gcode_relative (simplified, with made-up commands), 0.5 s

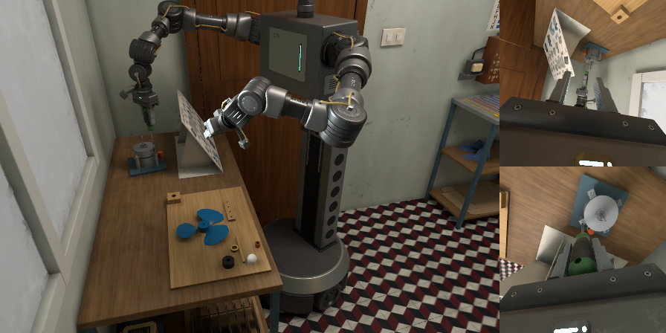R 596 -324 233, 0 0 -100, 29 -96 0, 33. L 530 114 327, 0 -78 -62, 100 0 0, 40. Base. Camera 1038 1063 842, -48 -71 -52, -82 57 -2

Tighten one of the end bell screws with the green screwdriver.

T1 G91 G1 X-0.3 Y0.1 Z-1.0 A-0.1 B-0.1 C63.9 S19.6
